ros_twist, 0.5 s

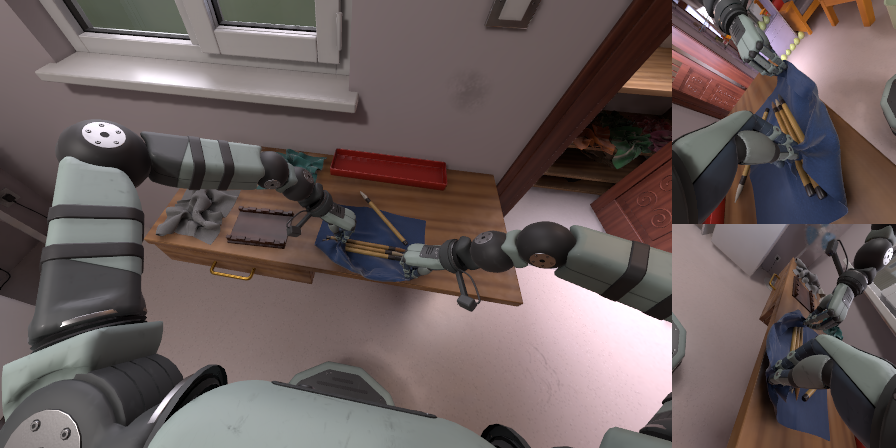R 397 -116 852, -1 1 -100, 34 94 0, 0, tips 12 35 106, 18 43 106, 4 42 106, -10 39 102. L 470 60 846, 0 0 -100, -7 100 0, 0, tips 13 -36 106, 19 -44 106, 2 -40 106, -10 -38 102. Base. Head 10 55. Camera 126 12 1410, 56 10 -82, 17 -98 0

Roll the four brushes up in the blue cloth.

right_twist: {linear: {x: 0.000, y: -0.001, z: -0.001}, angular: {x: -0.01, y: 0.00, z: -0.06}}
right_gripper: {position: 0.000}
right_thumb: {thumb_x: 0.000, thumb_y: 0.000, thumb_z: 0.000}
right_index: {index_x: 0.000, index_y: 0.000, index_z: 0.000}
right_middle: {middle_x: 0.000, middle_y: 0.000, middle_z: 0.000}
right_ring: {ring_x: 0.000, ring_y: 0.000, ring_z: 0.000}
left_twist: {linear: {x: -0.034, y: 0.023, z: 0.039}, angular: {x: 0.00, y: 0.00, z: 0.23}}
left_gripper: {position: 0.000}
left_thumb: {thumb_x: 0.000, thumb_y: 0.000, thumb_z: 0.000}
left_index: {index_x: 0.000, index_y: 0.000, index_z: 0.000}
left_middle: {middle_x: 0.000, middle_y: 0.000, middle_z: 0.000}
left_ring: {ring_x: 0.000, ring_y: 0.000, ring_z: 0.000}
cmd_vel: {linear: {x: 0.000, y: 0.000}, angular: {z: 0.000}}
head: {pan: 0.00, tilt: 0.00}
